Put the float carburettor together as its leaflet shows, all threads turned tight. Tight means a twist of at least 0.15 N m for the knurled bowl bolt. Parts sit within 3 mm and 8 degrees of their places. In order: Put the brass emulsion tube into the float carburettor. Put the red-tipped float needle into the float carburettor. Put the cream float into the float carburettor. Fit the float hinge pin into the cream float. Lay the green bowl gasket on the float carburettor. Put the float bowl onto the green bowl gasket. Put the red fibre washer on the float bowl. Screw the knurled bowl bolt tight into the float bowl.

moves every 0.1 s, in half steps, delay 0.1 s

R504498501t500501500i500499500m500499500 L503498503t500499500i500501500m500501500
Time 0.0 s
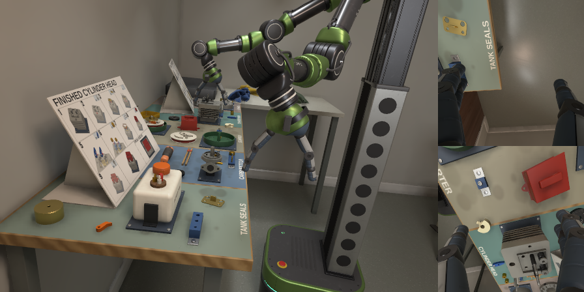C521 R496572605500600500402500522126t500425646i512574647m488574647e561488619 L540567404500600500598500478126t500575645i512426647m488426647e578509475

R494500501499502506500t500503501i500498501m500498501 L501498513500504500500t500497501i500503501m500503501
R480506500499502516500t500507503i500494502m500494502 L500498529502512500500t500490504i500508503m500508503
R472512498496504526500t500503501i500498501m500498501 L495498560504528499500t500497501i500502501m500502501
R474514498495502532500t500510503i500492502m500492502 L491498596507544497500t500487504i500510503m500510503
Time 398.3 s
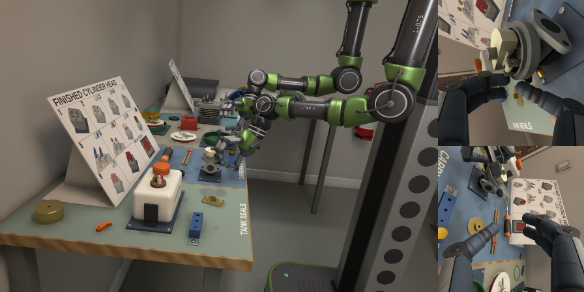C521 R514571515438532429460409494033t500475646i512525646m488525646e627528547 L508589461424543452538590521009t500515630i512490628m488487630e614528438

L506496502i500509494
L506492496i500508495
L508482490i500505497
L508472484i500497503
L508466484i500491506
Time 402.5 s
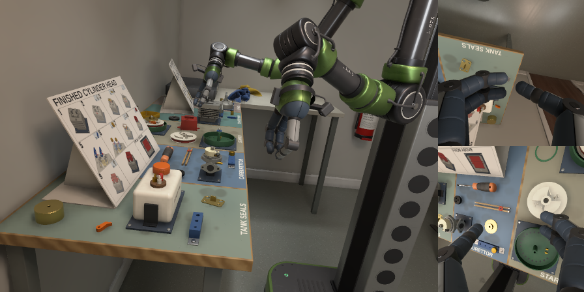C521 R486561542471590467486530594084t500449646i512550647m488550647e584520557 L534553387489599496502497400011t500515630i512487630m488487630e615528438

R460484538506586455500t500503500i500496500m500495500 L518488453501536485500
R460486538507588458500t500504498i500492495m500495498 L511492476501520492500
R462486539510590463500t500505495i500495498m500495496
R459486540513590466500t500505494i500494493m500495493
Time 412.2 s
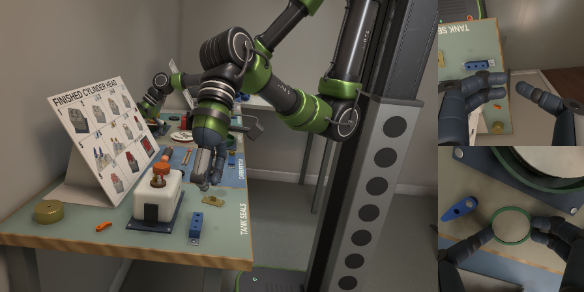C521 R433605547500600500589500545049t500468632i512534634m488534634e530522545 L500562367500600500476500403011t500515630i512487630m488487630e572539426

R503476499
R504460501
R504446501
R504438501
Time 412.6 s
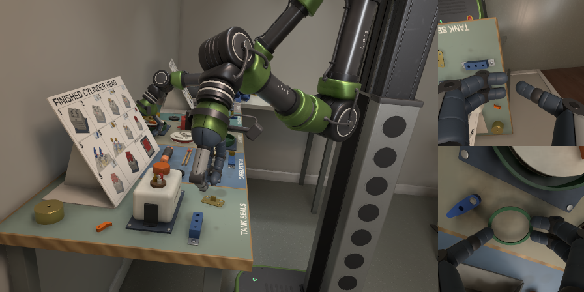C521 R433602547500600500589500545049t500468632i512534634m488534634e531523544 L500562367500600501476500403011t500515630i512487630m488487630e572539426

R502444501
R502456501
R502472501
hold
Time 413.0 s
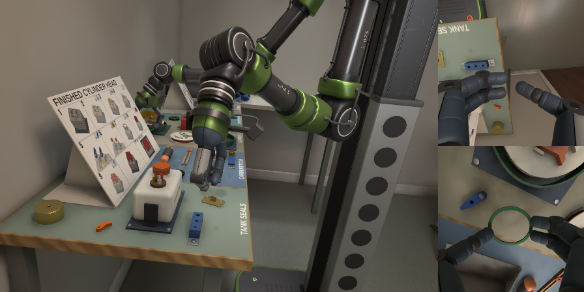C521 R433594547500600500589500545049t500468632i512534634m488534634e534525544 L500562367500600500476500403011t500515630i512487630m488487630e572539426

hold
hold
hold
R502482501
R503462499
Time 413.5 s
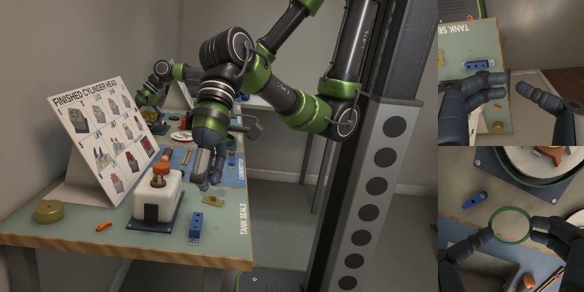C521 R433593547500600500589500545049t500468632i512534634m488534634e534525544 L500562367500600500476500403011t500515630i512487630m488487630e572539426

R503426497500498500500
R507400492500496500500
R522386476500488500500
R539390459500480500500
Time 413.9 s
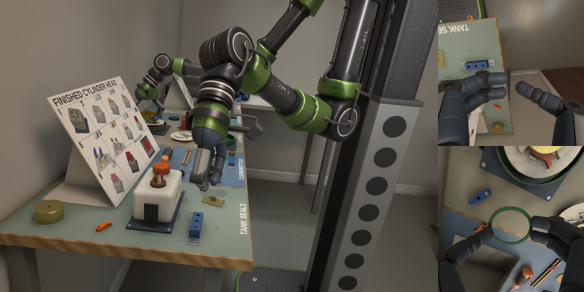C521 R433584547500600500589500546049t500468632i512534634m488534634e535526544 L500562367500600500476500403011t500515630i512487630m488487630e572539426

R564412434500466500500
R580438415501456498500
R595466397501448498500
R602484389501446498500
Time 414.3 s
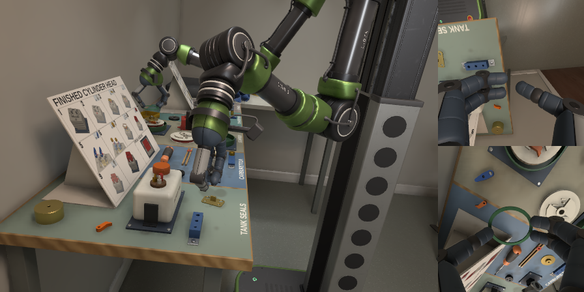C521 R440570539499600500582500558049t500468632i512534634m488534634e540529542 L500562367500600500476500403011t500515630i512487630m488487630e572539426

R606494386498444499500
R606498384498444499500
R606500384498442499500
R606500384498442499500
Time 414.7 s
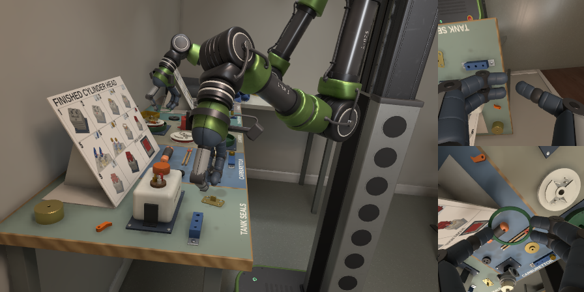C521 R456568521500600500562500579049t500468632i512534634m488534634e551533537 L500562367500600500476500403011t500515630i512487630m488487630e572539426

R606500386498442499500
R606500386498444499500
R606500386500444500500
R606500384500444500500
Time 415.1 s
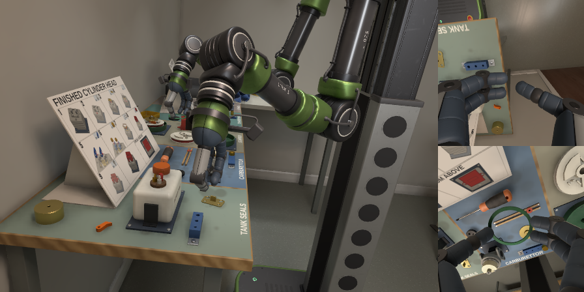C521 R471568504499600500535500594049t500468632i512534634m488534634e560536534 L500562367500600500476500403011t500515630i512487630m488487630e572539426

R606500384498442499500
R606500386498444499500
R601506391499446497500
R594512399499450497500
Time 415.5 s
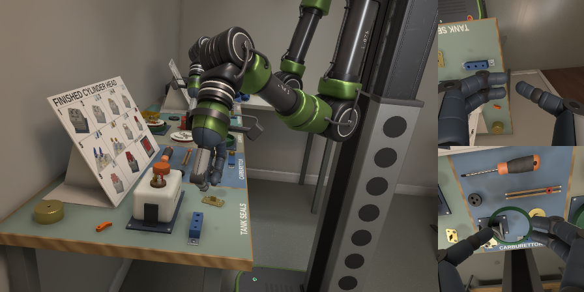C521 R487568486499600500505500600049t500468632i512534634m488534634e566537532 L500562367500600500476500403011t500515630i512487630m488487630e572539426

R576518420498460499500
R556518442498472499500
R534514468
hold
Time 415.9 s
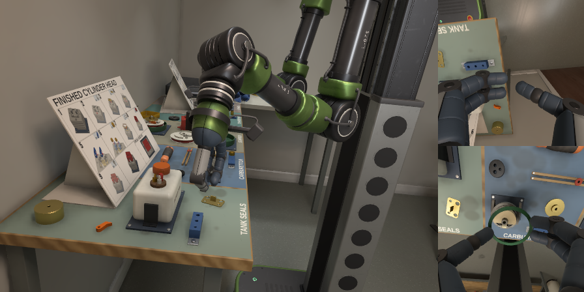C521 R500570472499600500482500598049t500468632i512534634m488534634e569538530 L500562367500600501476500403011t500515630i512487630m488487630e572539426

hold
hold
R502500501500500500500
hold
R502500501500498500500
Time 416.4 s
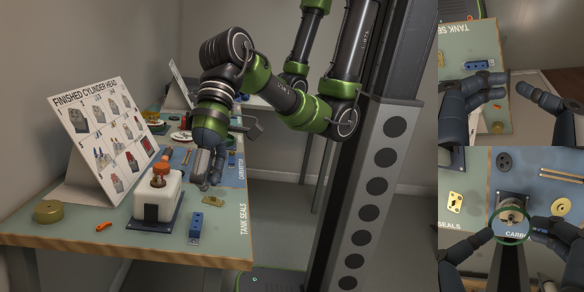C521 R502571470500600500479500598049t500468632i512534634m488534634e570538530 L500562367500600501476500403011t500515630i512487630m488487630e572539426

R502504501500494500500
R503512503500486500500
R503524503500472500500
R505536504500460500500
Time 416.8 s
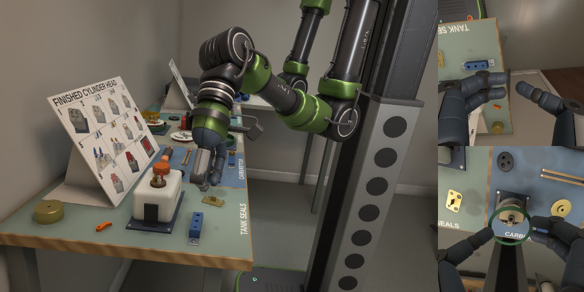C521 R502572470500600500475500597049t500468632i512534634m488534634e570538530 L500562367500600501476500403011t500515630i512487630m488487630e572539426

R504544501500458500500
R504548501500462500500
R504546501500472500500
R504542501
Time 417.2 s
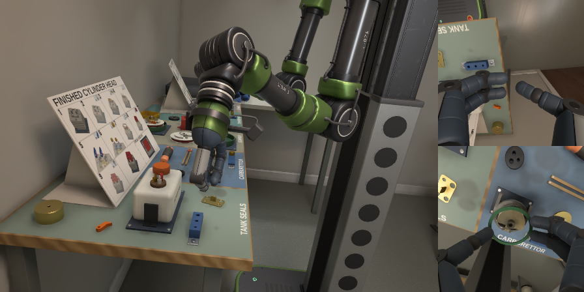C521 R502579470500600500456500590049t500468632i512534634m488534634e568538529 L500562367500600501476500403011t500515630i512487630m488487630e572539426

R503536503
R503528503
R503520503
R502512501
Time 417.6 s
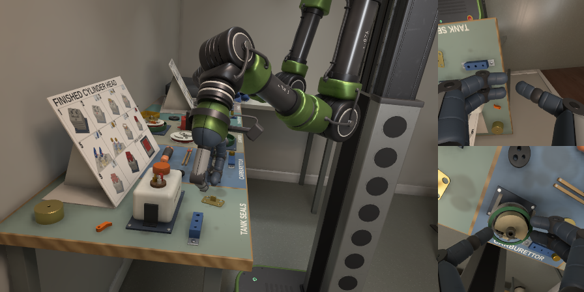C521 R502585470500600500451500587049t500468632i512534634m488534634e568537529 L500562367500600501476500403011t500515630i512487630m488487630e572539426

R502506501
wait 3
R501500503
R503502503
hold
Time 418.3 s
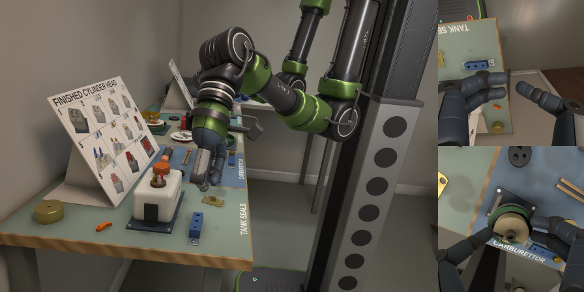C521 R502586470500600500451500587049t500468632i512534634m488534634e568538529 L500562367500600501476500403011t500515630i512487630m488487630e572539426

R503504503
hold
R502502501
hold
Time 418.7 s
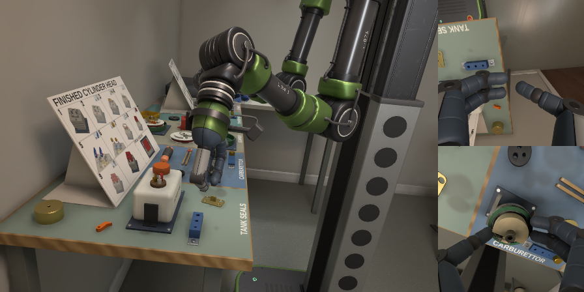C521 R502587470500600500451500587049t500468632i512534634m488534634e568538529 L500562367500600501476500403011t500515630i512487630m488487630e572539426

hold
R502502501
hold
R502504501
hold
R502506501
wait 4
R501506503
hold
R501508503
R502510501
R502512501
Rt500502499i500498499m500498499
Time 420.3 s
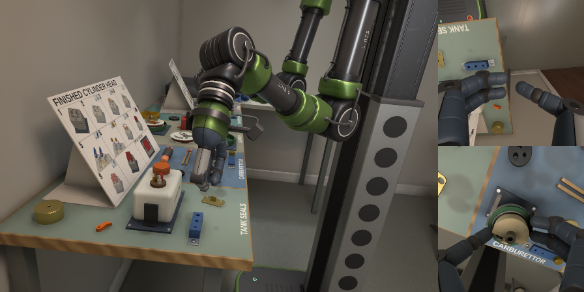C521 R502587470500600500451500587049t500467632i512533634m488533634e568537529 L500562367500600501476500403011t500515630i512487630m488487630e572539426

hold
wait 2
R502510501
R502512501
R501514503
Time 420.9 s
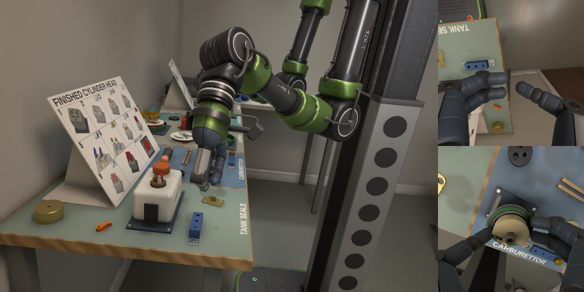C521 R502587470500600500451500587049t500467631i512534633m488534633e568538529 L500562367500600500476500403011t500515630i512487630m488487630e572539426

R501514503
R501516503
hold
hold
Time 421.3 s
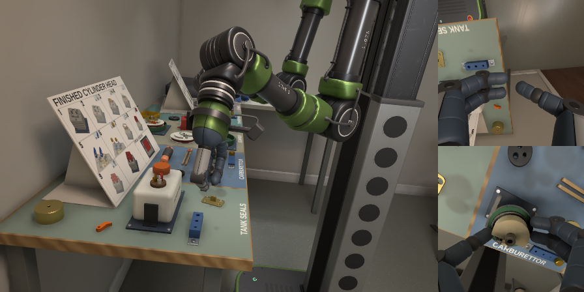C521 R502588470500600500451500587049t500467631i512534633m488533632e568537529 L500562367500600500476500403011t500515630i512487630m488487630e572539426

hold
R502512501
R504510501t500501500i500499500m500499500
R504506501t500499501i500501501m500501501
R504504501
R504500501t500497504i500502504m500502504
R504498501t500496506i500504506m500504506
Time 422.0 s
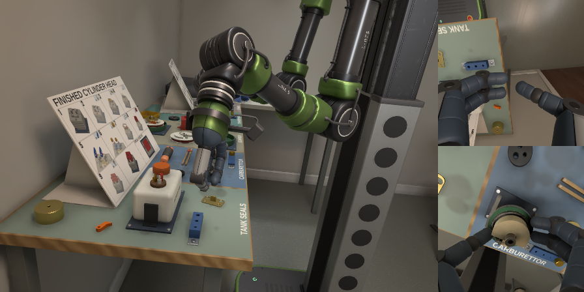C521 R502588470500600500451500587050t500467631i512534633m488534633e568538529 L500562367500600501476500403011t500515630i512487630m488487630e572539426

R504496501t500494507i500504506m500504506
R504496501t500493507
R504496501t500492505i500500501
R504492501t500492504
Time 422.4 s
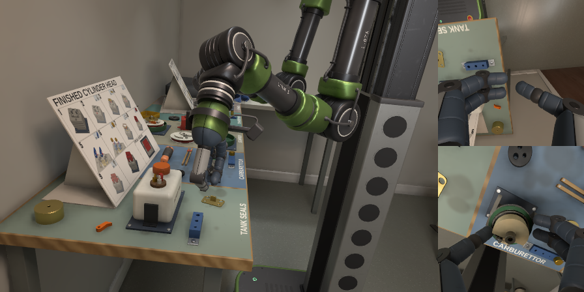C521 R502587470500600499451501587056t500466636i512539639m488539639e568538529 L500562367500600500476500403011t500515630i512487630m488487630e572539426

R504476501
R504460501t500499500
R503442503t500502499
R501434503t500502498
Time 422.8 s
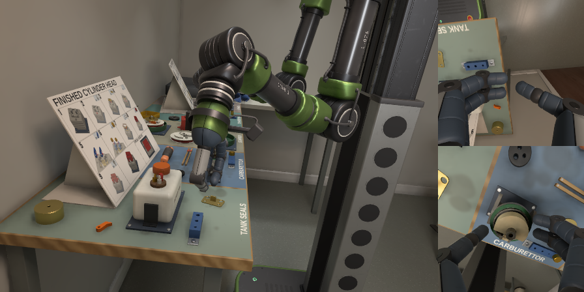C521 R503584470500600500451500587063t500459640i512538639m488539639e568538529 L500562367500600501476501403011t500515630i512487630m488487630e572539426

R501438503
R502452501
R502470501
R502484501
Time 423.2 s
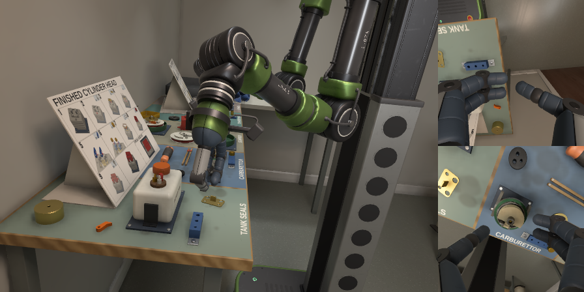C521 R503575470500600500451500587061t500461638i512538639m488539639e567537528 L500562367500600501476500403011t500515630i512487630m488487630e572539426

hold
hold
hold
hold
Lt500507507i500493507m500493507
